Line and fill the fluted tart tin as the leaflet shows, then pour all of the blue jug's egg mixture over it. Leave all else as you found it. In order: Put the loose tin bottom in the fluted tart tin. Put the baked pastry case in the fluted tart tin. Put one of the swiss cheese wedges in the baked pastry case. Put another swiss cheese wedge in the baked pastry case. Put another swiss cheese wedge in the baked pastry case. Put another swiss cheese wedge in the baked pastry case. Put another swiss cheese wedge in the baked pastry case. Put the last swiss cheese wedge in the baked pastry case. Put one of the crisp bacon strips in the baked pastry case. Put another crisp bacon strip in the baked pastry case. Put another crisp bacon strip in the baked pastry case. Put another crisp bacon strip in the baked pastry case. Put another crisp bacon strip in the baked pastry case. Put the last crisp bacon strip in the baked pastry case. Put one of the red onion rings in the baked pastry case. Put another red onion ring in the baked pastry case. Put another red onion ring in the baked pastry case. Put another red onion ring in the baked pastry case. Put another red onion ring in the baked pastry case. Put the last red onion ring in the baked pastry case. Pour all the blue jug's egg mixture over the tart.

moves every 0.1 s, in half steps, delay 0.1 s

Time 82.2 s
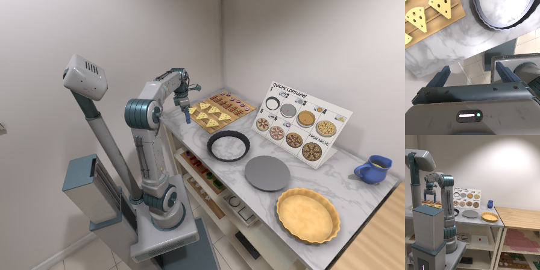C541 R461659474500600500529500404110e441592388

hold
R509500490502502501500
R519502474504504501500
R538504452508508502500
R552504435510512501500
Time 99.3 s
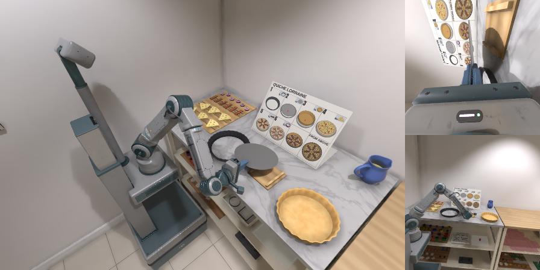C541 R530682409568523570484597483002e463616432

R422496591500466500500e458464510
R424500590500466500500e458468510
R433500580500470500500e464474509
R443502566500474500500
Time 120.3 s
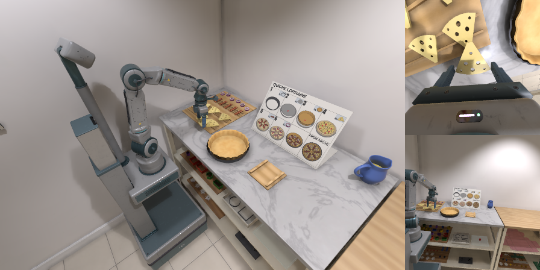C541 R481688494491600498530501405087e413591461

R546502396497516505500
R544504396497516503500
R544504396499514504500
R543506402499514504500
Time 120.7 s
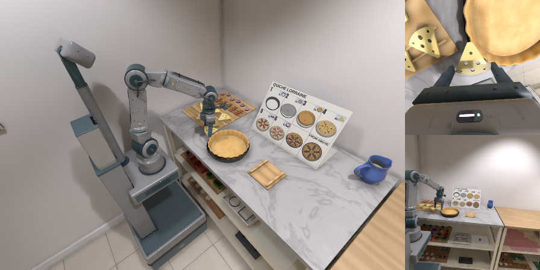C541 R490688472488599498519500402087e418592462

R540506413499512504500e546514522
R530504433498510501500
R520502456498506501500
R510500478
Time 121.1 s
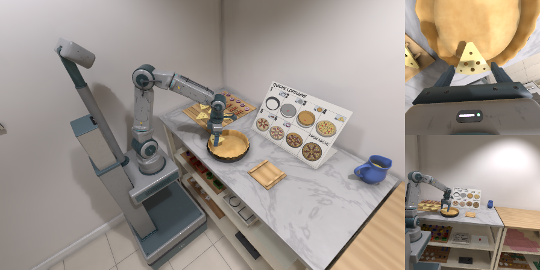C541 R497689455485599499511500401087e426595465

hold
R500500500
hold
R500500500
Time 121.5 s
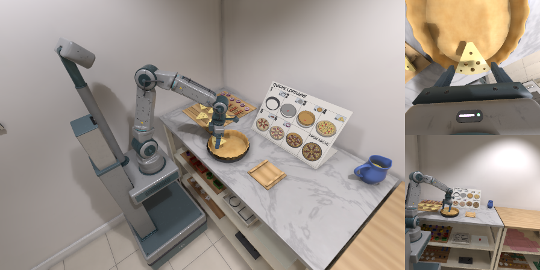C541 R499689452484599498509500400087e428595466

hold
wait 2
R499516502
R499532502
R499542504500502500500
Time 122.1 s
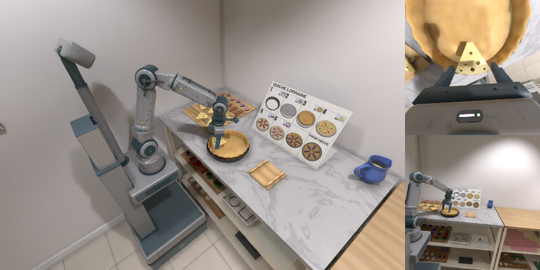C541 R498691452484599498510500400087e428595466

R501538502
R499530502
R500524500
hold
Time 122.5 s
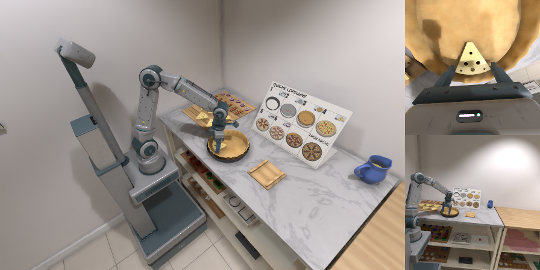C541 R499698452484599498509500400087e432597468

R500506500500500500514
R500500500
hold
R500500500500500500488
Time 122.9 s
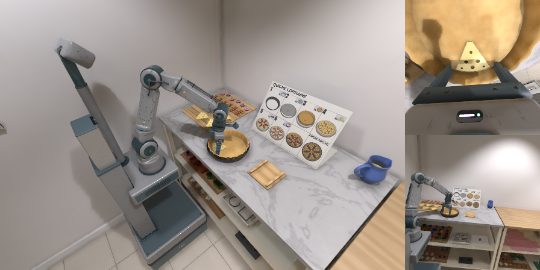C541 R499700452484599498509500400101e433597469

hold
hold
hold
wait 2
R500478500
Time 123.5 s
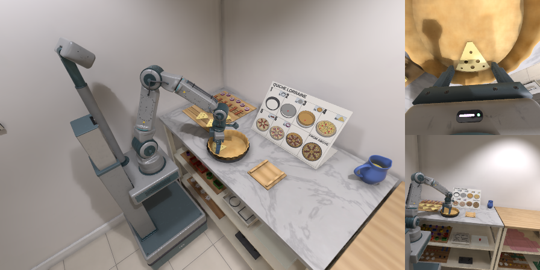C541 R499700452484599498509500400089e433597469

R501458504500498500500
R500444516501494498500
R499448537501490498510
R499462566501482496500
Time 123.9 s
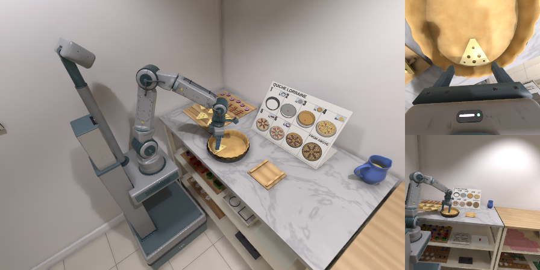C541 R499692454485599498511500401089e429596467

R500480587502476494500
R500494601502470492500
R499496605503470490500
R498500607504470491500
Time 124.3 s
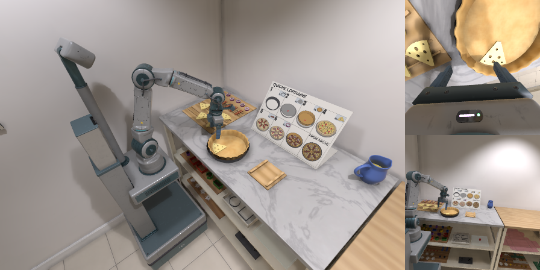C541 R498688472490599497528500404099e424594467

R498502607504470493500
R501504606504470493500
R500506601504470493500
R499506589504474493500
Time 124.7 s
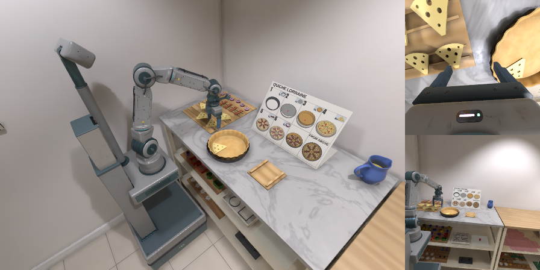C541 R498688494496600498548500412099e422595471

R499506574503480495500
R500504554503486495500
R500504537503490497500
R500502516
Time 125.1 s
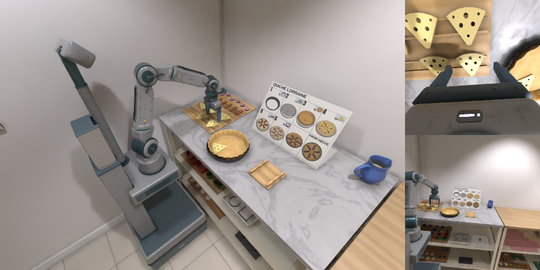C541 R498689508500600500559500419099e423596476

hold
R500500500
hold
hold
R501518498
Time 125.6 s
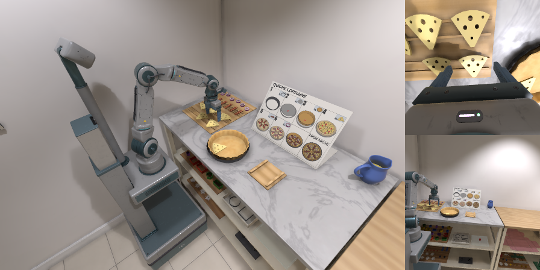C541 R498690509500600500560500420099e423596476

R501536496
R501546496500502500500
R501542498
R499534498
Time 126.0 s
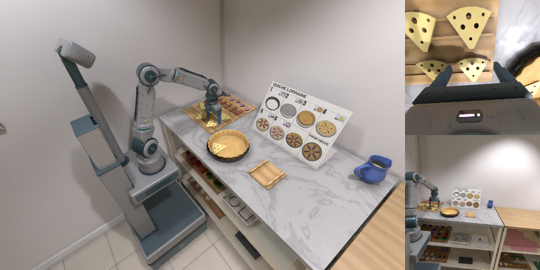C541 R498696509500600500559500419099e425597478

R500526500e504506516
R500512500
hold
hold
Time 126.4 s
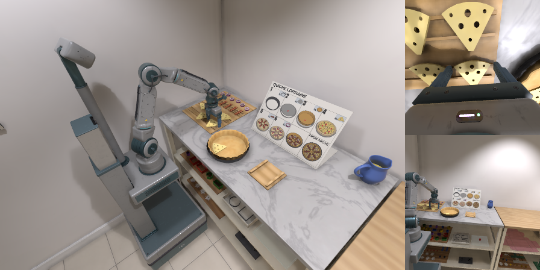C541 R498701509500600500559500419099e426598481

R500500500500500500485
hold
hold
hold
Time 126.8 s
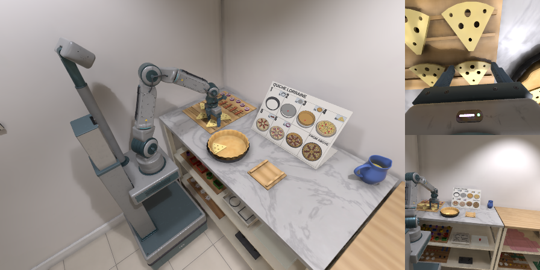C541 R498701509500600500559500419087e426598481

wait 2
R501478498
R503458495500498500500
R512442478502492499500
R525444461503484495500
R539450440506478493500
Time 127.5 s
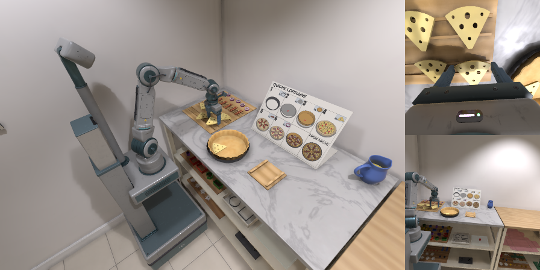C541 R499694507501600500561500421087e424597478

R549456426508472494500
R556468415508468492500
R557480412508466492500
R556494413508466492500
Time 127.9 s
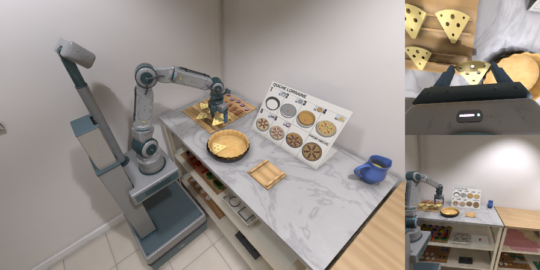C541 R508685493504600506575501433087e425595470

R555504417510468492500
R547514425508474492500
R537516437506478493500
R526516457503484497500
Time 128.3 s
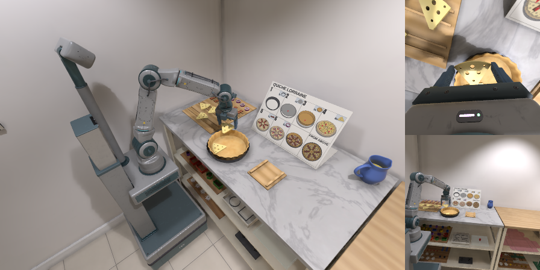C541 R519685476507599514587501451087e431596467

R517512474502490499500
R509506488502494499500
R503500497501498498500
hold
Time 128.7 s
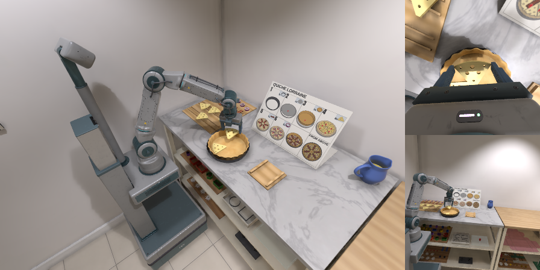C541 R523688470507598516591500459087e436598465

R500500500
hold
hold
hold
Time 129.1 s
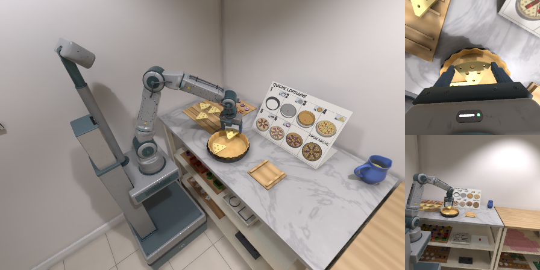C541 R523688470508598516591500459087e436598465

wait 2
R500518500
R499536502
R499546502
R499542502
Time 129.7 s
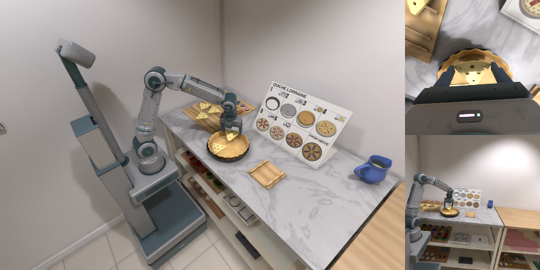C541 R523692470508598516591500459087e437598466

R500534500
R500526500
R498516499
R498506499500500500514
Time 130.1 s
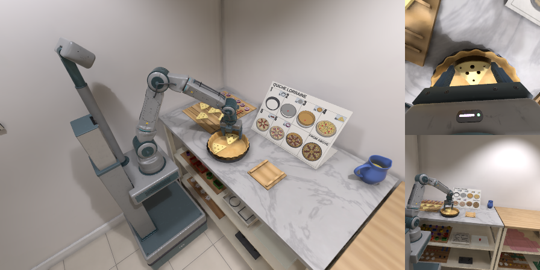C541 R523699470508598516591500459087e440600467

R500500500
R500498500500500500488
R500500500
hold
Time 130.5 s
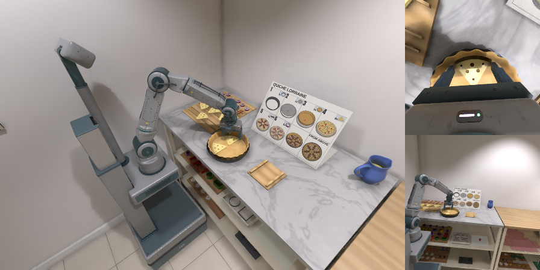C541 R523699470508598516591500459088e440600467

hold
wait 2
R499476502
R500452506500502500500
R498440524498508501500
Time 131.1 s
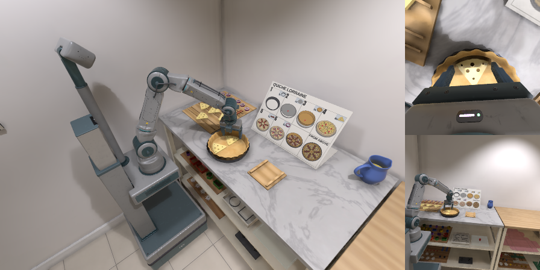C541 R523697470508598516591500459088e440600467

R495450550497514503511
R495468581495520505500e484500535
R492484601492528506500
R490496615490530508500
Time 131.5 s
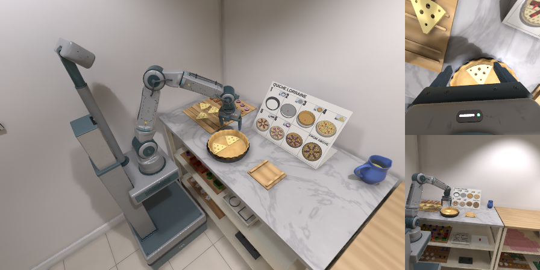C541 R522688482507599513586500449099e435598469

R490500615490532508500
R492504616492532508500
R491506613492532508500
R491508603492528508500
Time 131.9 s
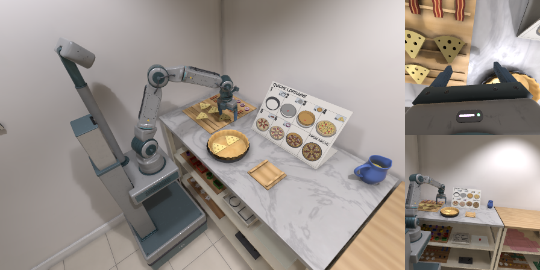C541 R520688505504600505572500431099e435601481

R491508589494524507500
R495508565497518505500
R497506543499512502500
R499502520
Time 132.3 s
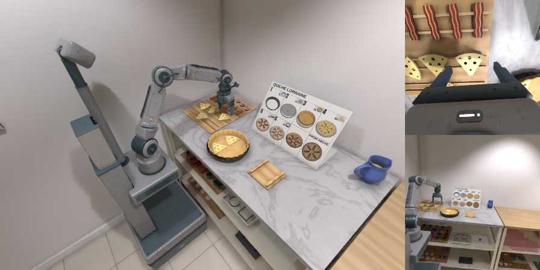C541 R519689522500600500561500421099e438607492

R498500508500500500500
hold
R501500498
hold
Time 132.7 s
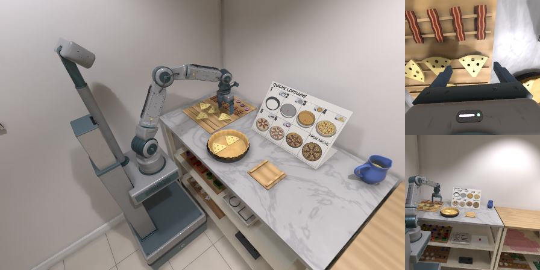C541 R518690524500600500560500420099e438608493

hold
hold
R501518498500502500500
R501536498e505510514
R501548498500502500500
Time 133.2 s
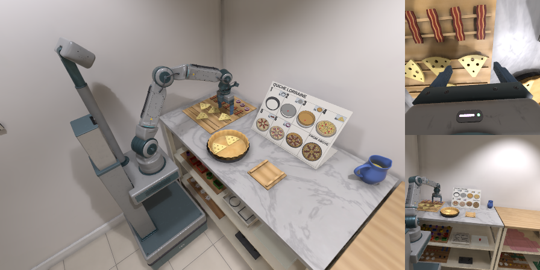C541 R518690523500600500560500420099e438608493

R501544498
R501534496
R502524499
R500514500
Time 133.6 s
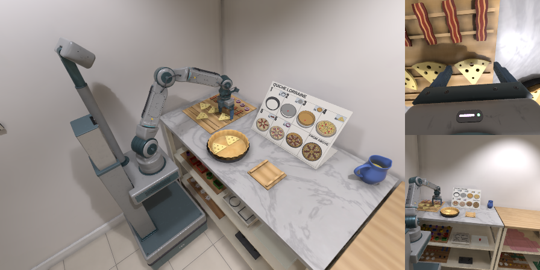C541 R519699523500600500559500419099e440610495

hold
R500500500
R500498500500500500485
hold
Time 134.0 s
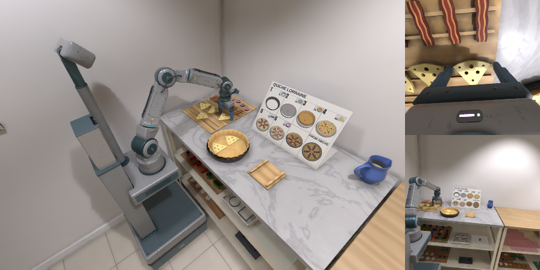C541 R519701523500600500559500419099e440610496

R500500500
hold
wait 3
R501478498500502500500
R503456490
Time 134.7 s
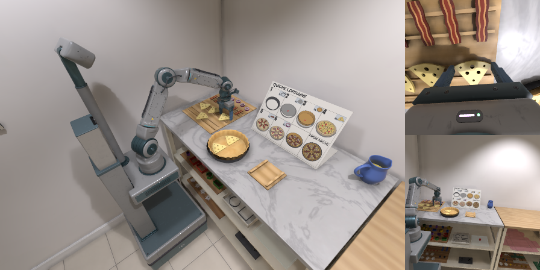C541 R519701523500600500559500419087e440610496

R508448463501508496500
R514460431503516495500
R519472406503522495500
R524480395504524493500
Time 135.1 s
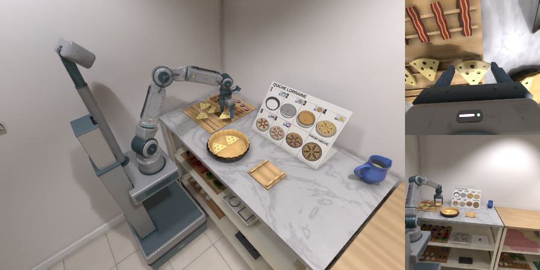C541 R520692514503600501553500415087e438607491

R525486389502526492500
R524488386502526492500
R524490386502526492500e498488468
R524492386504526491500e502490469
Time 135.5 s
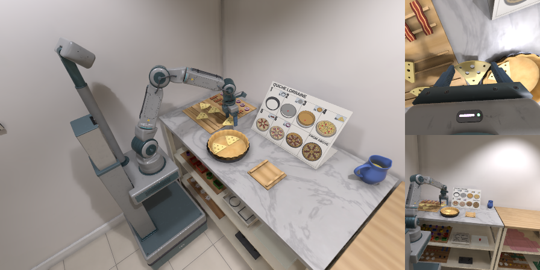C541 R525689491508600502537499407087e437603482

R524496386502526492500
R525496389502526492500
R523498398502522492500
R520500410502520492500
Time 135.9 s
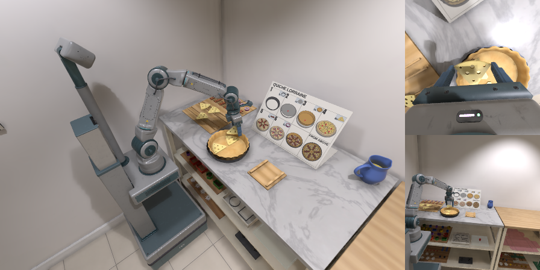C541 R530688469514599503519500402087e438601476

R514502433500514494500
R509502457499510496500
R503500480
R502500492500502500500
